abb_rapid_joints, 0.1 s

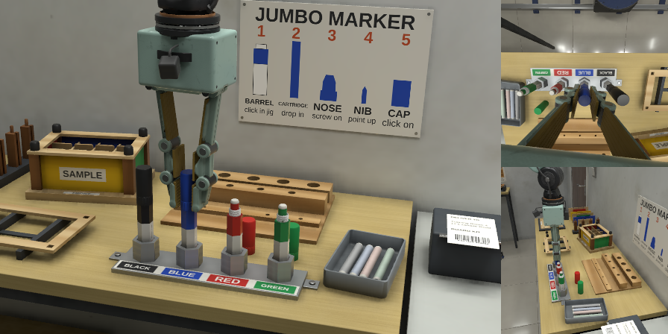R joints 21 41 103 0 37 167, 752 -271 127, 0 0 -100, 14 99 0, 23. Torso joints 144. Camera -163 -594 508, 92 23 -33, 25 -97 2
MoveAbsJ [20.5,40.5,103.0,-0.2,36.7,167.4], vmax, fine, tool0;
g_MoveTo 23.5;
Set_torso [144.1];

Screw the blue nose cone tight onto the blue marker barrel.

MoveAbsJ [20.5,40.6,103.0,-0.2,36.7,167.7], vmax, fine, tool0;
g_MoveTo 38.9;
